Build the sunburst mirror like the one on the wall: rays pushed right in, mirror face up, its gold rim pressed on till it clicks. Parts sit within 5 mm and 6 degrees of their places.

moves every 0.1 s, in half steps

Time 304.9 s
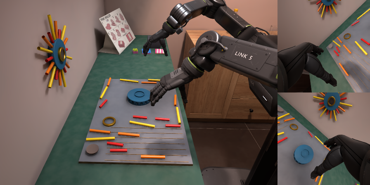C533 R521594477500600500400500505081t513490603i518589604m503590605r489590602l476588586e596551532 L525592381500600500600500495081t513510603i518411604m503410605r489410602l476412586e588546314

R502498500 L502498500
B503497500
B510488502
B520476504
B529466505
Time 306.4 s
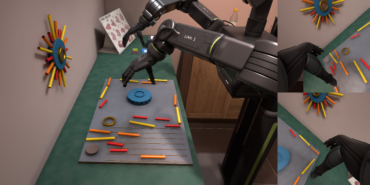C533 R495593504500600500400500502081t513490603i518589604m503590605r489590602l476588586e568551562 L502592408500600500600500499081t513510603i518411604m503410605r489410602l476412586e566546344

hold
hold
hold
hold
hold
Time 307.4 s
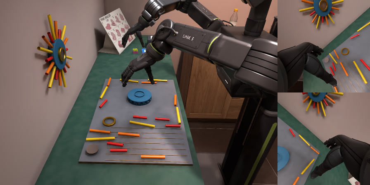C533 R494594505500600500400500502081t513490603i518589604m503590605r489590602l476588586e568551562 L501592409500600500600500498081t513510603i517411604m503416605r489412603l476412586e566546344

Li496500500m501548473r501551481l504539502
Li496500500m502541461r502551460l506554482
Lm502521465r503531456l505541462
Lm501506481r502508470l503518463
Lm500501493r500500488
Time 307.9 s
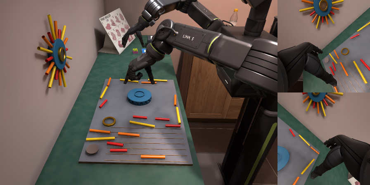C533 R494594505500600500400500502081t513490603i518589604m503590605r489590602l476588586e568551562 L501592409500600500600500499060t513511603i513412604m505463564r492466558l482468554e566546344

Lr500499497l500500495
Lr500500499l500500498
Ri499500500m500489500r500496501
Ri497500500m500467492r500476499l501487505
Ri496500500m501452473r501449481l504461502
Ri496500500m502459461r502449459l506446481
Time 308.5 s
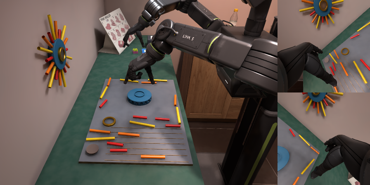C533 R494594505500600500400500502071t513490603i515589604m503558597r489564601l477573591e568551562 L501592409500600500600500498060t513511603i513412604m505464562r492466556l482468551e566546344

Rm502479465r503469456l505459462
Rm501494481l503482463
Rm500499493r500500489
Rr500501497l500500495
Rr500500499l501500498
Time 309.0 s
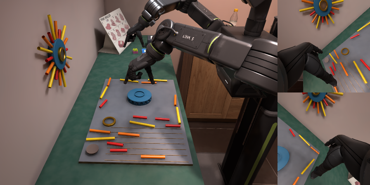C533 R494594505500600500400500502060t513489603i513588604m505537563r492534556l482532552e568551562 L501592409500600500600500498060t513511603i513412604m505464562r492466556l482468551e566546344

R503502494496500498500r500500499
R504508482488498495500
R507514463477498490500e492504497
R509520445465498485500l500501499e487504493
R512522427450500478500e483506491
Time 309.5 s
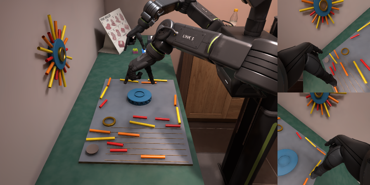C533 R495597498506599486400506500060t513489603i513588604m505536563r492534556l482533550e567552561 L501592409500600500600500499060t513511603i513412604m505464562r492466556l482468551e566546344

R514520408435502474500e481508490
R513510392421508469500e477512488
R508492383409516466500e475516488
R499472380396524461500e473518486
R482452383386536456500e471522487
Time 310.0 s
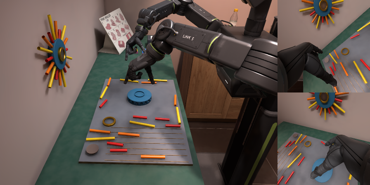C533 R497596474523571433404530498060t513489603i513588604m505536563r492534556l482533550e563554559 L501592409500600500600500499060t513511603i513412604m505464562r492466556l482468551e566546344

R459436397377548451500e469526485
R429424424373562445500e466528483
R398426459370578439500e464534481
R368442502372594433500e464534479
R348472548375608427500e464538479
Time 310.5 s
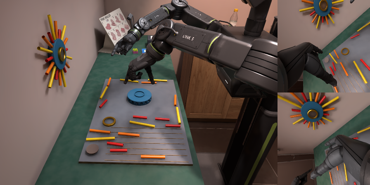C533 R478579461491487401424565498060t513489603i513588604m505536563r492534556l482533550e556559555 L501592409500600500600500499060t513511603i513412604m505464562r492466556l482468551e566546344

R341510592379620420500e466540479
R356536621384626416500e468534477
R391528626384624414500e474522478
R437494606380612414500e482506481
R483470582376598415500e493494489
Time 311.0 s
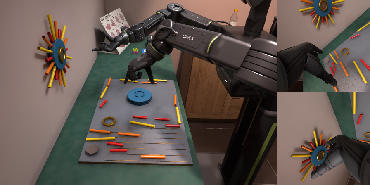C533 R451579485413459473465590475060t513489603i513588604m505536563r492534556l482533550e551565552 L501592409500600500600500498060t513511603i513412604m505464562r492466556l482468551e566546344

R518474567376586413500e500492496
R543502556383576406500e504496504
R561532549393568401500e507502509
R574554538403558398500e507508511
R581574531412552395500
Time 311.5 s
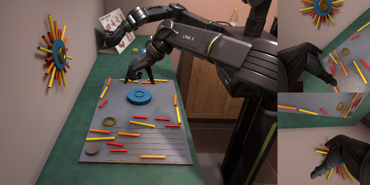C533 R460586498409527530493563423060t513489603i513588604m505536563r492534556l482533550e552564553 L501592409500600500600500498060t513511603i513412604m505464562r492466556l482468551e566546344

R584594537420546395500
R578614547427544396500
R570632562433544402500e514550527
R562636571440544409500e516552527
R557628573447542418500e520550526
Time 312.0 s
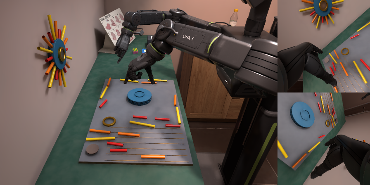C533 R476612508460589522495522403060t513489603i513588604m505536563r492534556l482533550e555572558 L501592409500600500600500498060t513511603i513412604m505464562r492466556l482468551e566546344

R552610566452538430500e518550523
R545588556459534443500e518540519
R536566545466528457500e511532513
R527548534475522468500
R518530523484516479500
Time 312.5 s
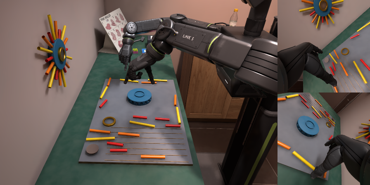C533 R484629518497600502479501402060t513489603i513588604m505536563r492534556l482533550e558580562 L501592409500600500600500498060t513511603i513412604m505464562r492466556l482468551e566546344

R511516511
R506506503
hold
hold
R502498500
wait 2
R504496500
hold
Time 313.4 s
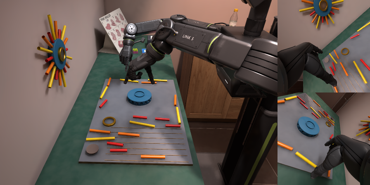C533 R485630519500600500476500403060t513489603i513588604m505536563r492534556l482533550e559581563 L501592409500600500600500498060t513511603i513412604m505464562r492466556l482468551e566546344

hold
hold
R518502496500496500500t500501501i500498501
R537510491500492500500t500507501i500493501
R573526486500484500500t500511501i500488501
R605542479500476500500t500512501i500488500
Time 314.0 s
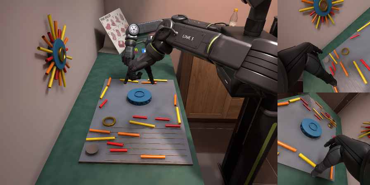C533 R490632518500600500480500402052t513494604i513580606m505536563r492534556l482533550e562582565 L501592409500600500600500498060t513511603i513412604m505464562r492466556l482468551e566546344

R624558475500472500500i500489500e562514541
R626566473500472498500t500505499i500489500
R601562479500478498500t500504498i500488500
R567554486498486498500t500508500i500489500
R536534493t500511500i500495500
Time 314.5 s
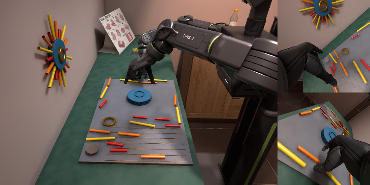C533 R511643514499600500496500400031t513506604i513563606m505536562r492534556l482533550e573585572 L501592409500600500600500499060t513511603i513412604m505464562r492466556l482468551e566546344

R516518497t500511500i500495500
Rt500510500i500496500
Rt500499500
Rt500504499i500492498m500500498r500500498l500500499
Rt500504500i500499500m501500500r500501500l500500501
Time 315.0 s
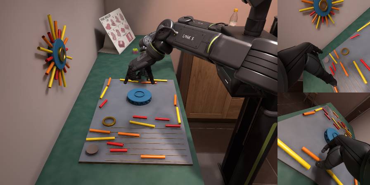C533 R513646514500600500497500400018t513516605i513556605m505536562r492534555l482533550e574586572 L501592409500600500600500498060t513511603i513412604m505464562r492466556l482468551e566545344

Rt500504499i500497499l500499500
Rt500505499i500497499m500500499r500500499l500500499
R502506498t499500500i500501500m499500501r500499500l500499500
R502520498502500500500t500504500i500498500m499500500r500500499l500500499
R502530498t500504500i500498500m500500498r500500498l500501498
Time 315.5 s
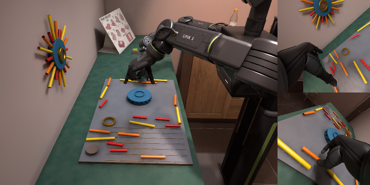C533 R513647513500600500497500400012t513521604i513554605m505536562r492533555l482532549e573586572 L501592409500600500600500498060t513511603i513412604m505464562r492466556l482468551e566545344

R502534498t500501501i499503501m500500501r500500501l500500501
R502526498m500500501
Rl500500501
R504506500t500499500l500500501
hold
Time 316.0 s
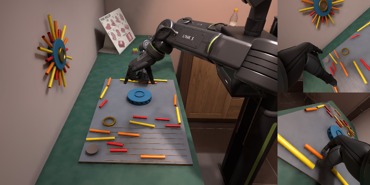C533 R513652513500600500497500400012t513522605i512557606m505536562r492533556l482533550e573588572 L501592409500600500600500498060t513511603i513412604m505464562r492466556l482468551e566545344

hold
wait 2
R500502498
R500504498
R502506500
R502506500
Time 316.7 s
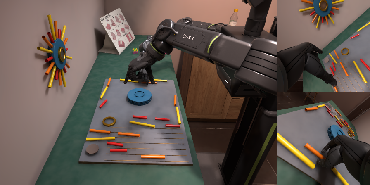C533 R513653513500600500497500400012t513522605i512557606m505536562r492533556l482533550e572588572 L501592409500600500600500499060t513511603i513412604m505464562r492466556l482468551e566545344

R502508500
R502508500
R502498500
Ri500501500
hold
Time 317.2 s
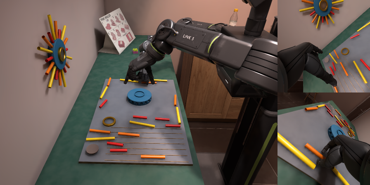C533 R513653513500600500497500400012t513522605i512557606m505536562r492533556l482533550e572588572 L501592409500600500600500499060t513511603i513412604m505464562r492466556l482468551e566546344

hold
hold
hold
Rt500505500i500495500
Rt500506500
R502500500t500506500i500494500
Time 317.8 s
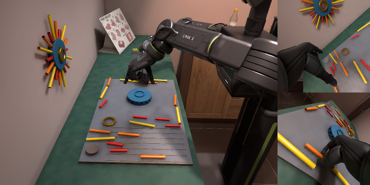C533 R513653513500600500497500400006t513526605i513553606m505536562r492533556l482533550e573588572 L501592409500600500600500498060t513511603i513412604m505464562r492466556l482468551e566545344

Rt500505500i501494500
Rt500505500i501494500
Rt500505500i501493500
Rt500503499i500495499l501500499
R502502500t500506497i501492497m500500498r500500498l501500498
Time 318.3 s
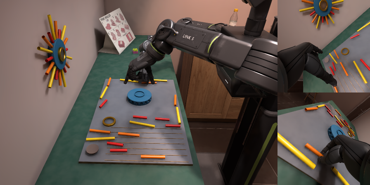C533 R513653513500600500497500400001t513529605i513549607m505536562r492533556l482533550e573588572 L501592409500600500600500499060t513511603i513412604m505464562r492466556l482468551e566545344

Rm500500497
Rt501510497i502491497r500500497l501500498
Rm500500497l500500498 L500504496500506500500t500495501i500506501
L495514492500514500500t500489501i500511501
R502500500m500500497r500500498l500500498 L484536481500534500500t500488501i500512501
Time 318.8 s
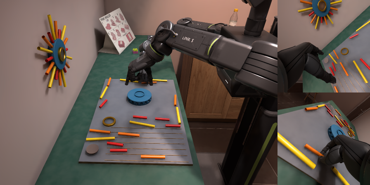C533 R513653513500600500497500400000t513531604i514548606m505536558r492533553l482533547e573588572 L500593408500600500600500494049t513503604i513421606m505464562r492466556l482468551e566546344

L469564469500558500500t500487500i500508499
R502492500500502500500 L458590456500580500500t500488500i500508499
R502480500 L449608444502594502500t500488500i500510500
R494462497500518500500t501507498m500501499r500501499l500501499 L444620439502604502500t500487500i500512500
R485446491500542500500 L442626437502606504500t500489500i500512500
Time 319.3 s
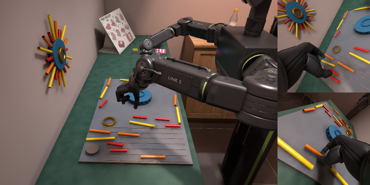C533 R513649513500600500492500400000t513531604i514548606m505537556r492534551l482533546e573588572 L491613399502600499579498439023t513485605i513436606m505464562r492466556l482468551e566562337

R475442486500568500500 L442628437502608504500t500492500e449584517
R466452483500586500500 L442630439502608504500t500493500i500506500
R462468481498596500500r500501499l500501500 L445628443502604504500t500497500i500504500
R460480481498602502500 L449624450502596504500t500499500i500501500
R460490479498604502500 L460606461504578504500t500496499i500506499m500500499r500500499l500499499
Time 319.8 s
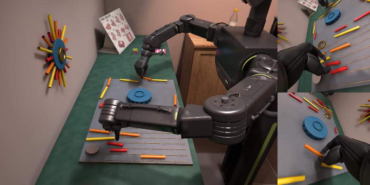C533 R505642510501600501436502423000t513531604i514548606m505537556r492535550l482534545e576584574 L480639387502600499520499402012t513478605i513444606m505464562r492466556l482468551e553579344

R460498479498606502500e469490485 L476582474502554504500t500498500i500501500m500499500r500500499
R460510479498604504500 L489552487502530504500t500497499i500504499
R462528479498598504500 Lt500501500i500499500m500500501r500500501
R468540483498580504500 L500510496t500501500r500500501
R479544488498554504500t502508498 L502502498
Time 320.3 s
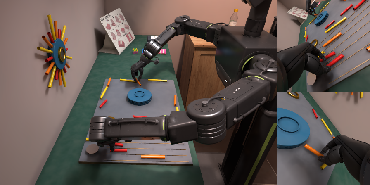C533 R498647506501600500402501478000t513531604i514548606m505537556r492535550l482534545e568585569 L477648385500600501502501400010t513476604i513446605m505463563r492466556l482467550e546587352

R490538495
hold
hold
hold
hold
R502500500
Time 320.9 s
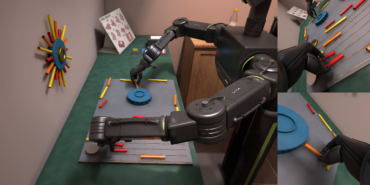C533 R497651506500600500401500486000t513531605i514548606m505537556r492535550l482534545e565587567 L477648384500600500502500400010t513477604i513446605m505463563r492466556l482467550e546587352

hold
hold
hold
L504496502
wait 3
R502498498 L502510500498502500500
R504498496 L502520500
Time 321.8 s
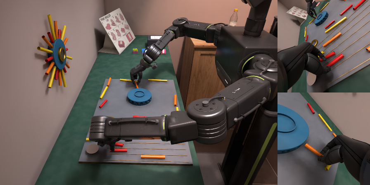C533 R497651506500600500401500486000t513531605i514548606m505537556r492535550l482534545e565588567 L477648385500600500502500400010t513477604i513446605m505463563r492466556l482467550e546587352

R503498490 L502526498
R505500486 L502524496t500498500i500502500
R505498484502502500500 L504520496t500496500i500504500
R507498483502504500500 L504512496
Lt500496500i500504500
